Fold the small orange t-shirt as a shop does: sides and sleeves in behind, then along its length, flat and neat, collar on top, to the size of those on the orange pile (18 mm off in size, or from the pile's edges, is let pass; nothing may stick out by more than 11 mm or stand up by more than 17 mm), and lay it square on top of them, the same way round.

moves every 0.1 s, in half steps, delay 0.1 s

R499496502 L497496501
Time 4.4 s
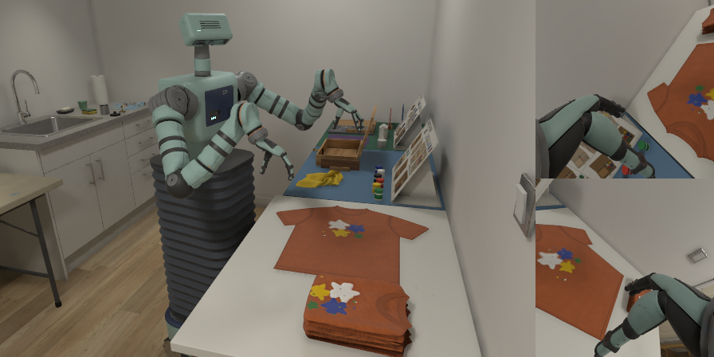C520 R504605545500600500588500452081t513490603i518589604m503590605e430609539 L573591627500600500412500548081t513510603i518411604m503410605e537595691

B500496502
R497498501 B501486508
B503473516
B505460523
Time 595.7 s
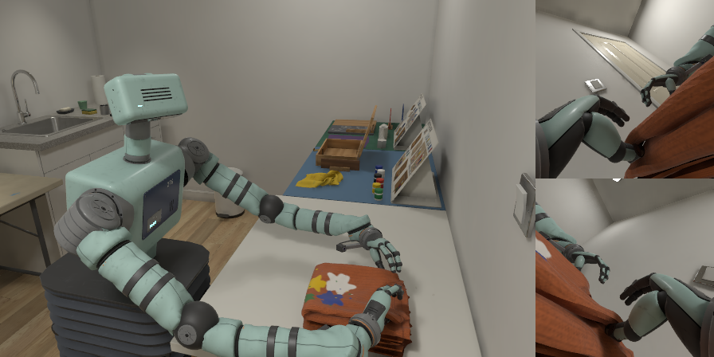C520 R565644434558558558541418541042t512511604i518566605m504566605e461635414 L573643467520558421485582556042t513488605i517433606m503433605e498634546

R497494501
hold
hold
hold
R491494496503500499500 L496494509498498499500
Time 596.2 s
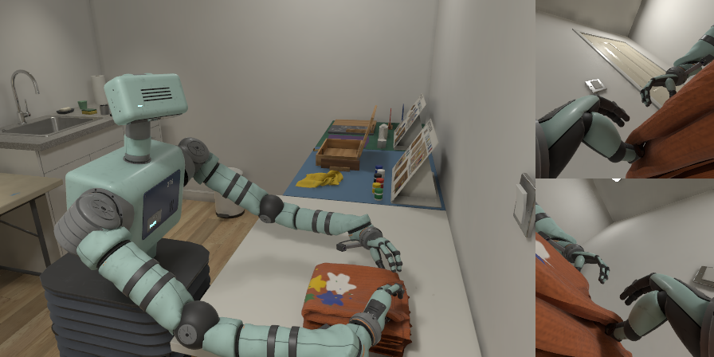C520 R565643434558558558541418541042t513512604i518566605m504567605e461635414 L574643466520558421485582556042t513489605i517434606m503433606e498634546

R487494490 L497494516
R488494488 L496494518
R488494488 L496494518
R486494487 L496494518
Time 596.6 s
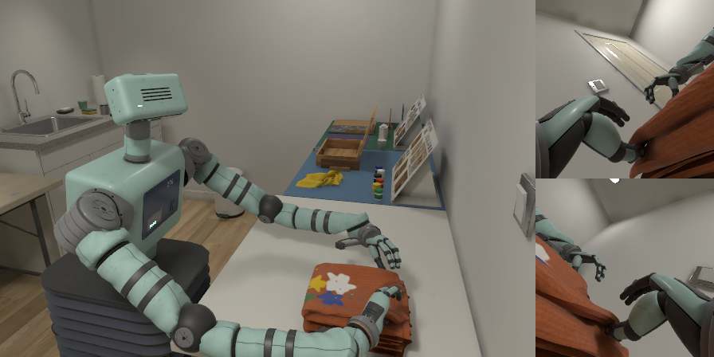C520 R563643432558557558541418540042t513512604i518566605m504567605e460636412 L573643470521557421485582555042t513489605i517434606m503433606e497636548

R484494486 L496494518
R484494486 L495494520
R485494484 L495494520
R484494486 L495496520
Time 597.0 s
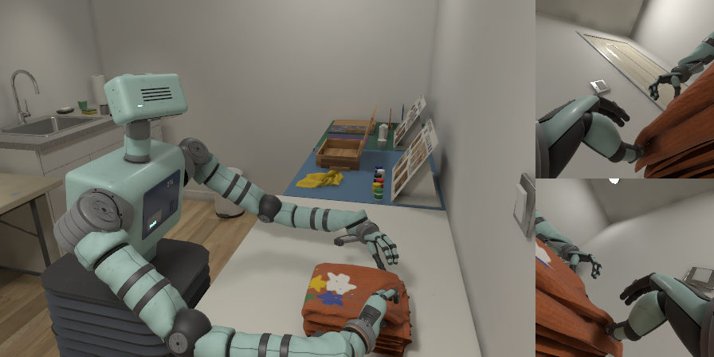C520 R561642429558557558541418540042t513512604i518566605m504567605e458637410 L573642474521557421485582555042t513489605i517434606m503433606e497637552

R484494486 L494496517
R484494486 L492494516
R486494487 L492494516
R487496490 L493496514
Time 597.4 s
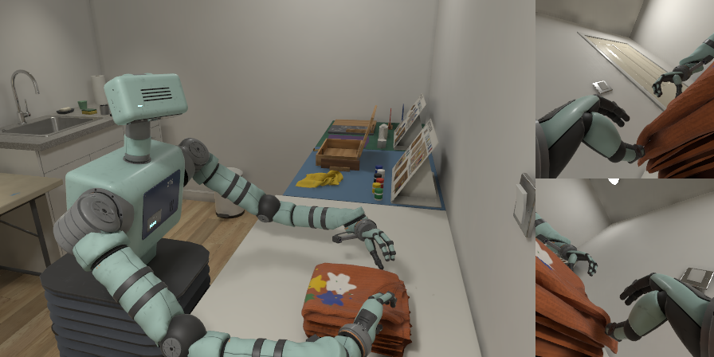C520 R558642425558557558541418540042t513512604i518566605m504567605e455638408 L572642477521557421485582555042t513489605i517434606m503433606e496638555

R486496491 L494496513
R492496494 L496496509
R496496498
hold
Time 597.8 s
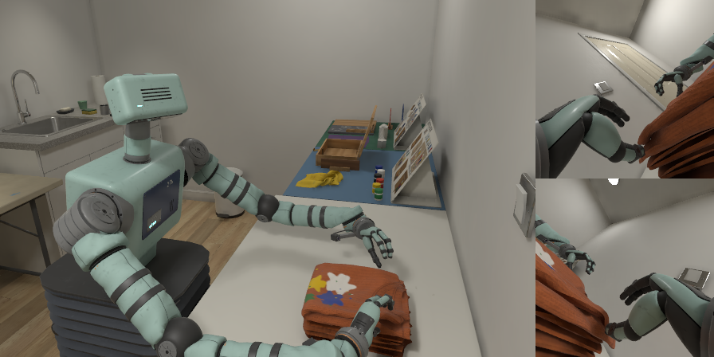C520 R556642423558557558541418540042t513512604i518566605m504567605e454639407 L572642479521557421485582555042t513489605i517434606m503433606e495639557

hold
R494488499494508508500e486500482 L496488505509492504500e505492522
R488478497491514515500 L494478508516486508500e507486547
R485476495490516517500 L490476511518484508500
R486476496488518516500 L491476509520484509500
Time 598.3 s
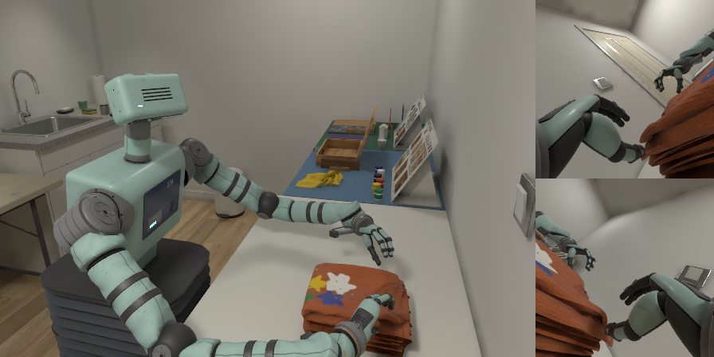C520 R556640422558562553548422540042t513512604i518566605m504567605e450640403 L572640480524563426479578559042t513489605i517434606m503433606e495638563

R488476497487518518500 L493476510520482509500
R488476497489518519500 L491476509520482509500
R487476499488518521500 L489474508522482510500
R487474500488520521500 L489474508521482512500
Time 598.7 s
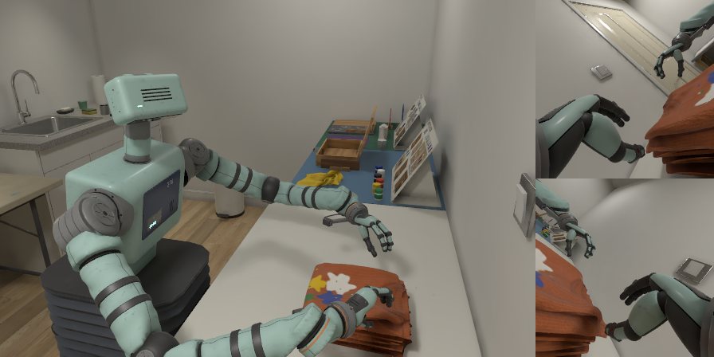C520 R553636421554575538563434539042t513512604i518566605m504567605e445637394 L570636483528575440466566566042t513488605i517434606m503433606e499627575

R487474500486520520500 L488474507523480513500
R487474500487520523500 L486474507523478513500
R488474503489522524500 L489474506522478515500
R489474506492524523500 L489476506519476516500
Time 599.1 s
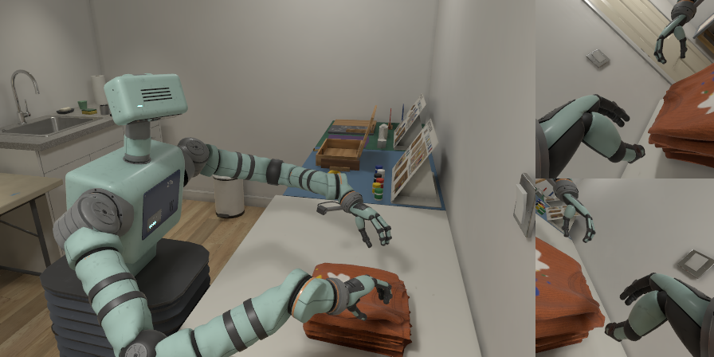C520 R550632420546586522579449535042t513512604i518566605m504567605e445629387 L568632485528586458450551570042t513489605i517434606m503433606e503614580

R489476506501524522500 L487474505511476518500
R489476506507526523500 L487474505506474520500
R489476506510526522500 L487476505503474521500
R487476505510526520500 L485478504502476523500
